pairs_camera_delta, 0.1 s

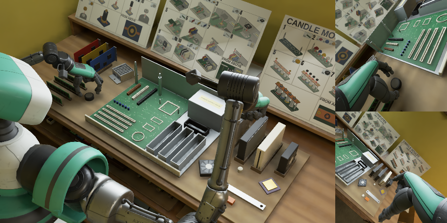R 167 31 952, 0 74 68, 47 -60 65, 72, tips 15 -12 123, 15 106 124, 6 44 75, -10 40 66, -21 39 60. L -301 -75 1534, -1 74 68, -93 25 -28, 49, tips 15 -15 125, 24 -79 125, 6 -79 125, -10 -40 66, -21 -39 60. Base. Camera 1026, 0 -74 -68

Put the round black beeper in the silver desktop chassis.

R: position x=+0 y=+0 z=+0 thumb thumb_x=+0 thumb_y=+0 thumb_z=+0 index index_x=+0 index_y=+0 index_z=+0 middle middle_x=+0 middle_y=+0 middle_z=+0 ring ring_x=+0 ring_y=+0 ring_z=+0 little little_x=+0 little_y=+0 little_z=+0 | L: position x=-1 y=+10 z=+6 rotation rx=-0.1 ry=+0.0 rz=+0.0 grip=+1 thumb thumb_x=+0 thumb_y=+0 thumb_z=+0 index index_x=+0 index_y=+0 index_z=+0 middle middle_x=+0 middle_y=+0 middle_z=+0 little little_x=+0 little_y=+0 little_z=+0 | base forward=+0 left=+0 turn_left=+0.0
